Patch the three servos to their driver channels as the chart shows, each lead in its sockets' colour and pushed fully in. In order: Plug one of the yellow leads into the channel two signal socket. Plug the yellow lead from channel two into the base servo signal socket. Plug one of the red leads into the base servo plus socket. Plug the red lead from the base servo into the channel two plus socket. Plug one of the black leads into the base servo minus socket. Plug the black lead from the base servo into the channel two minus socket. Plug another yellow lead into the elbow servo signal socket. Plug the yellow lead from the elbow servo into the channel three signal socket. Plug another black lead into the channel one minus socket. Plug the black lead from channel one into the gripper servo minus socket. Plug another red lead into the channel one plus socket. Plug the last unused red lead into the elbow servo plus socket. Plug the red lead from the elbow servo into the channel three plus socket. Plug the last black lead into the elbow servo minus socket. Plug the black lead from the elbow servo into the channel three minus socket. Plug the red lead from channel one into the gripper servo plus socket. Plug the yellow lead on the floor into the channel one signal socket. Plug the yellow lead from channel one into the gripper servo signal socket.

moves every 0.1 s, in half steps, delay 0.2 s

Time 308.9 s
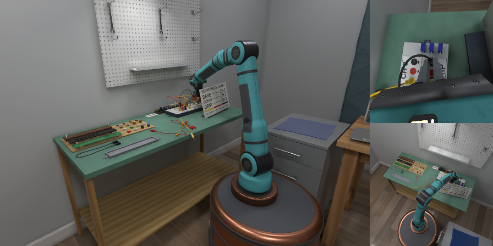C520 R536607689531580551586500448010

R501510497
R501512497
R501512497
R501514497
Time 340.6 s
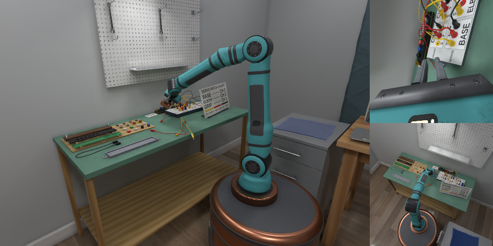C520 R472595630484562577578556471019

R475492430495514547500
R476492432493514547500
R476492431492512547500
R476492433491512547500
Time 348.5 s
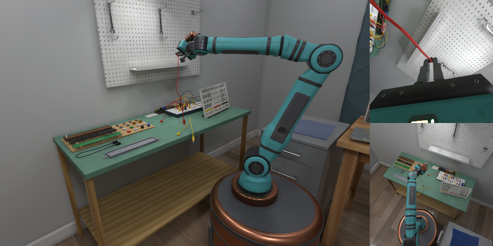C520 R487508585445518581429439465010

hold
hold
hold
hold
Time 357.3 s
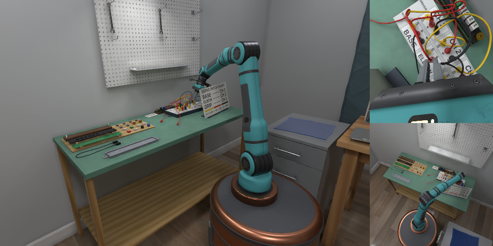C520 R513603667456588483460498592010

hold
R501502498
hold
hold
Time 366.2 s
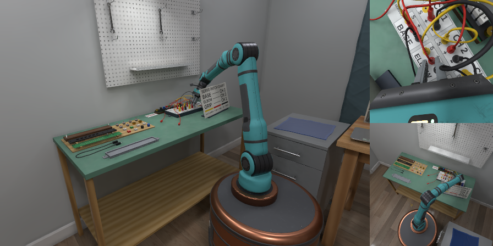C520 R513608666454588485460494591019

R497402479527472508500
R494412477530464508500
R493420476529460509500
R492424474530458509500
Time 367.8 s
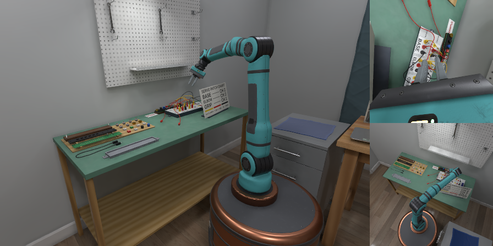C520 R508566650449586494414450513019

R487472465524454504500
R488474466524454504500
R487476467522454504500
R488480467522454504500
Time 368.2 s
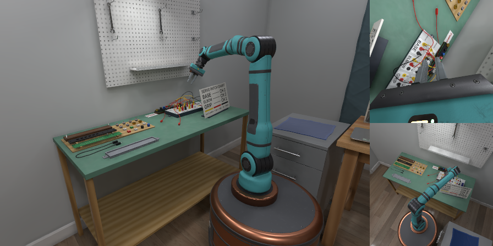C520 R506562645449586493416448484019

R487482465522454504500
R487484466521452506500
R487486466522452505500
R487490465520452505500
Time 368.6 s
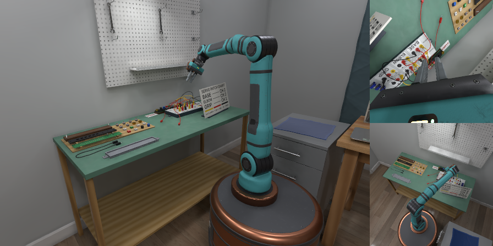C520 R504559640449585490425450457019

R487494465521452505500
R488496464519452505500
R488498464519452507500
R488502465518452505500
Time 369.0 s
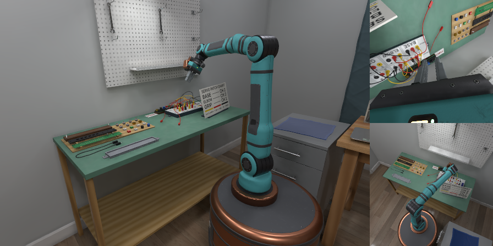C520 R501558635450585487441455433019

R487504464518452507500
R489506464517452508500
R488508466517452506500
R488512464517450508500
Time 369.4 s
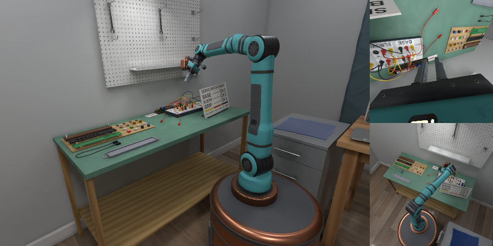C520 R499559630451585482463461416019

R487516464515450507500
R488518464513450509500
R489520466512450508500
R489522465513450508500
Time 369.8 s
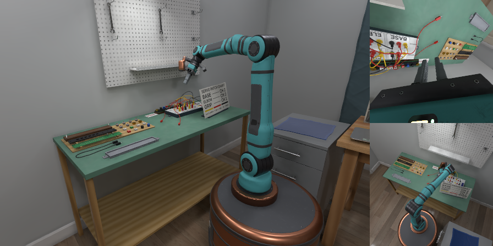C520 R497561624454585476489468406019

R488526465513450509500
R489528464512450510500
R489532465509450511500
R489536466509450510500
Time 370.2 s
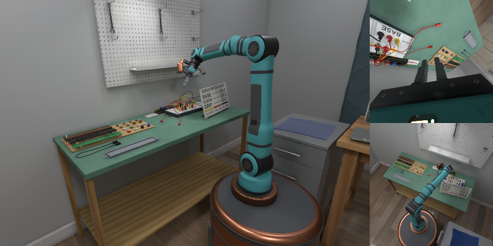C520 R495566619457585470517475405019

R488538464508450510500
R488540465507450511500
R488544465504450512500
R490548466503450512500
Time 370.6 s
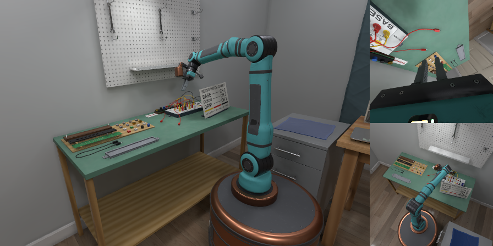C520 R493572614462584463544481412019

R489552466502450513500
R490554464500450514500
R492556465499450514500
R491560465498450514500
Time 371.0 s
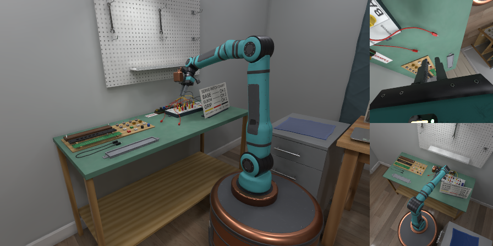C520 R491580608467582454568486428019

R489564466497450517500
R490570466496452517500
R491574467493452517500
R493576466490452518500
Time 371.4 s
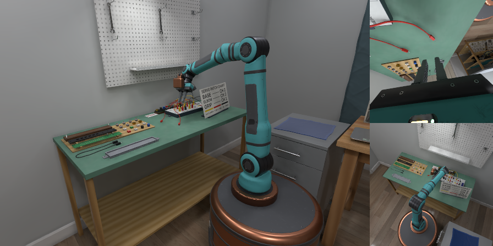C520 R490591603474579445586492449019

R493580465489452517500
R494578466488456516500
R495576468488462513500
R495568470488474508500
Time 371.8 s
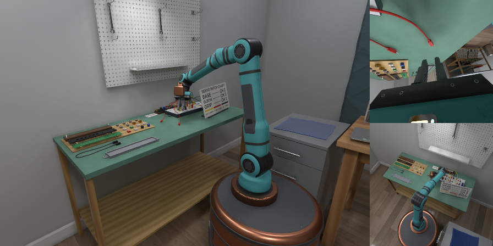C520 R488604598483574435596499474019

R496558474488484503500
R498540480492492500500
R500524488
R501510494498498498500
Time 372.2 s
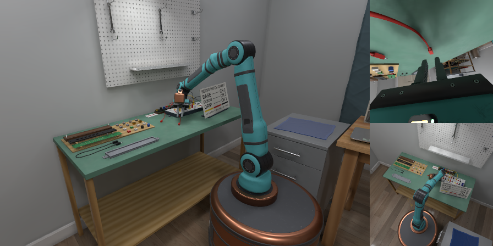C520 R488614594489569428599501486019

hold
hold
hold
hold
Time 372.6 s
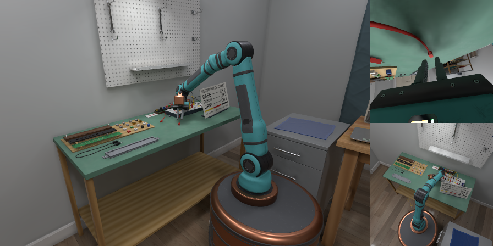C520 R488615593490568427599500486019

hold
hold
R502498500
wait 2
R500512490500498500500
R499526480500496500500
R496534474
R496530476
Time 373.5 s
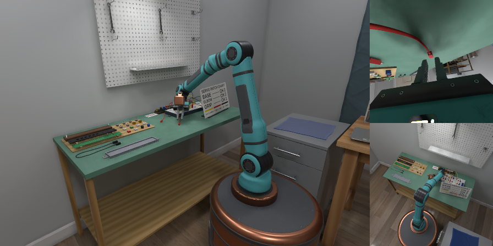C520 R488617592491568427599500487019

R500520484
hold
hold
hold
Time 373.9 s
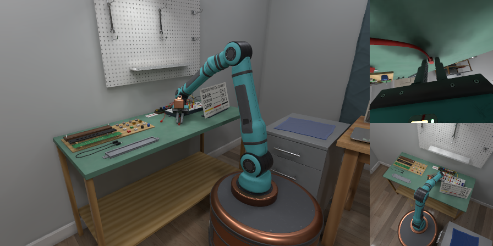C520 R487621589491568427599500488019

hold
R500498498500500500481
hold
hold
hold
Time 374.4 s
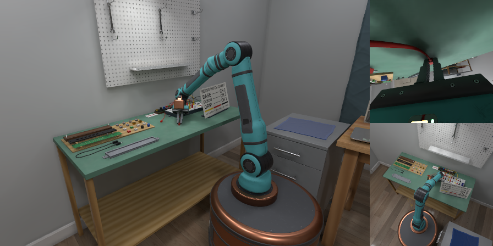C520 R487621589491568427599500488010

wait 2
R501480508503502504504
R502460518507504505500
R505442538511510505500
R508436551510518501500
R507440556507528491500
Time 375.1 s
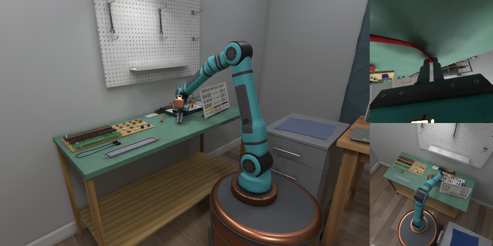C520 R487618591489569429599502487010

R506448554503536483500
R505456548501540475500
R504462545499542473500
R506464542497542473500
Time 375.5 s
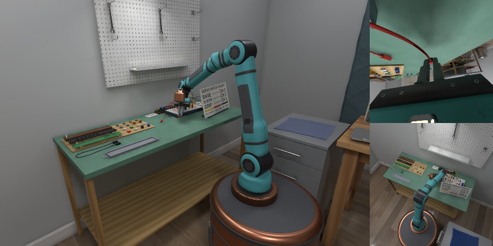C520 R488609600483572433596497472010

R506466541496542474500
R506466539493542472500
R504468539493544472500
R503470538492544472500
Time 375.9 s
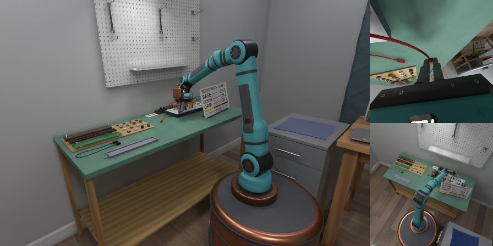C520 R489604607478574436585483451010

R504470539493544473500
R507472539491542474500
R506470538492542474500
R506472538492542473500
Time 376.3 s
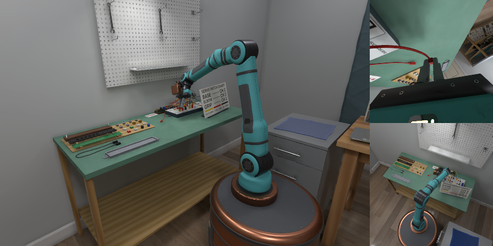C520 R489599613475575439567468433010

R506472538491542473500
R505472538491542474500
R506472536490544473500
R508472538490544475500
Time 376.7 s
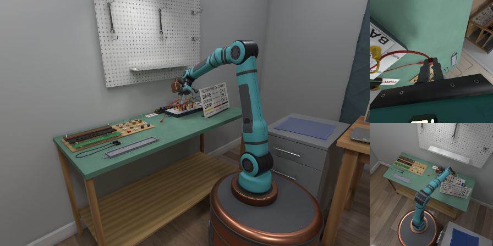C520 R490595620472576441544456422010

R508472538489544474500
R509474538489542475500
R510474537488542474500
R508474538488544476500
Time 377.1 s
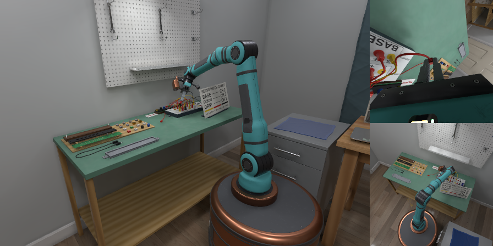C520 R491591626469577444518446417010

R509476537488544475500
R510476538488544476500
R512476537488542477500
R511476539486542478500
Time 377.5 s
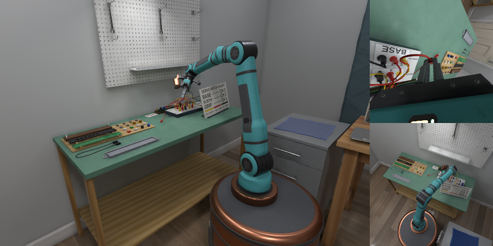C520 R493587632467577446490440421010

R511476539485544477500
R512478538485544478500
R513476538486544476500
R514476540487544478500
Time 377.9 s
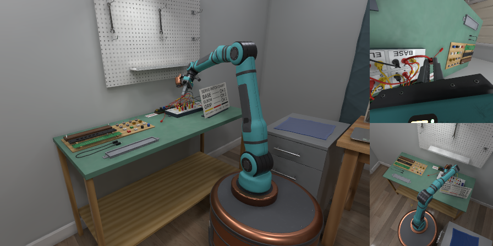C520 R494584639464577448464437431010

R515478538485544476500
R516478539484542479500
R516478541484542479500
R516480541484544479500
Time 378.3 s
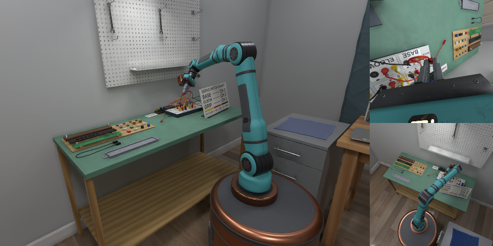C520 R497581646461578451441438448010

R515480542483544479500
R517480539484544480500
R519480541483544479500
R522480541484544480500
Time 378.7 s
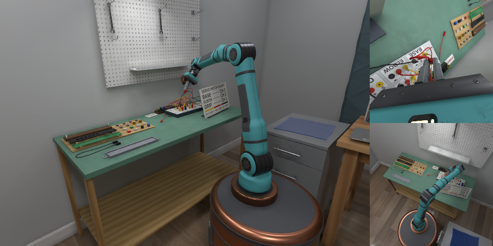C520 R499578653459578453424442470010

R520482542483544479500
R521482544483544481500
R522482546482544480500
R523484547482544482500
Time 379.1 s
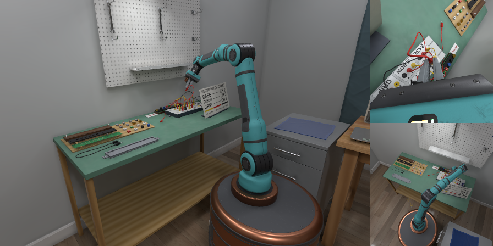C520 R502575660457579456413450496010

R525486549481544481500
R526488549482544482500
R527490552480544482500
R527496553481542482500
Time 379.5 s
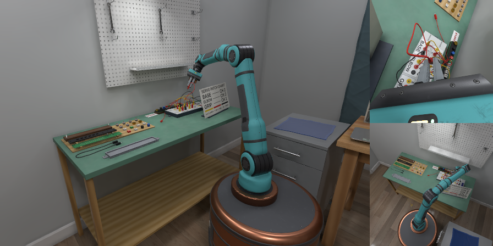C520 R506573668455579459411460522010

R528500556481542481500
R531506557480542483500
R532518560478542482500
R535542565478536485500
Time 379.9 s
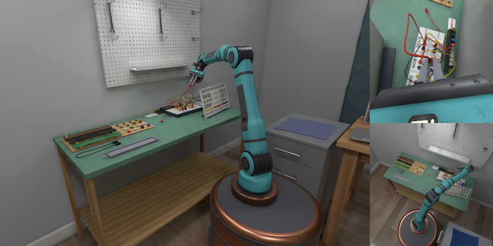C520 R511572677453579461416473547010

R541568572479528487500
R541596572480520490500
R539612564481514492500
R528614545482508494500
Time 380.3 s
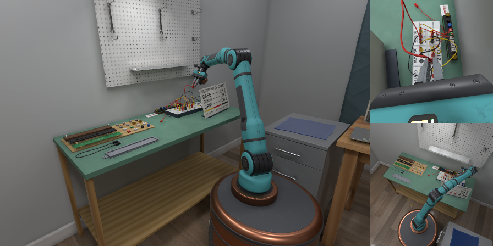C520 R516580688452578461425487565010

R517608525483504496500
R507592510486502497500
R504574502489500497500
R503548500493500498500
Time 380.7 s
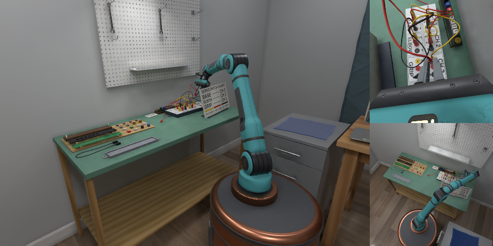C520 R521598695452575455428496569010

R501526499496500498500
hold
R500502497
hold
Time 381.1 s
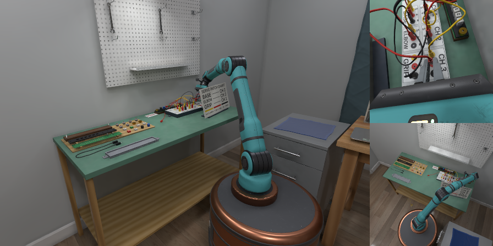C520 R521606696453574452428500569010

hold
hold
hold
hold
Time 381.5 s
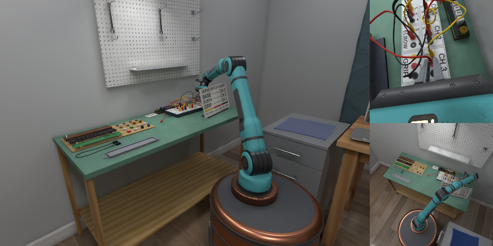C520 R521607696453574451428500569010

hold
R499496496
hold
hold
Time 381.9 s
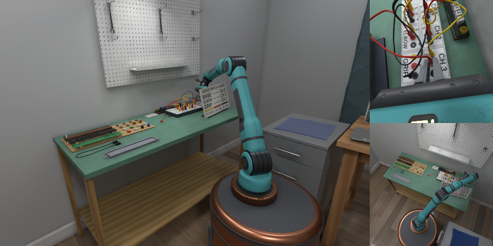C520 R521607696453574451428500569010

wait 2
R501498499500500500490
R501500499503500497500
R500504497
R500508497503500497500
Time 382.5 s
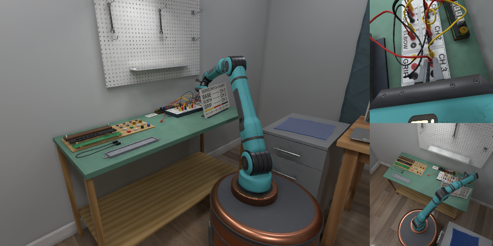C520 R521607695453574452428500569010

R500512497
R500514497
R500512497
R499512499
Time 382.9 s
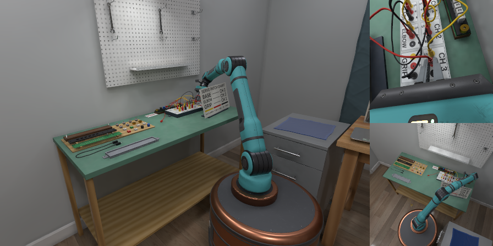C520 R521609695454575452428500569010

R499514499
R499518499
R499516499
R499520499
